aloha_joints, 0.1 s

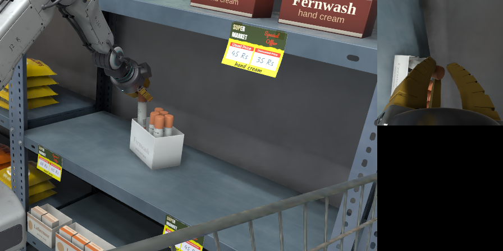R joints -11 42 97 -14 88, 698 123 199, 81 15 -57, 55 15 82, 29. Torso joints 165. Camera -229 -678 572, 78 52 -36, 59 -80 12
[-0.190, 0.727, 1.701, -0.248, 1.529, 0.28, 0.165]

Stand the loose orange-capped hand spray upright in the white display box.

[-0.190, 0.800, 1.620, -0.180, 1.526, 0.18, 0.165]
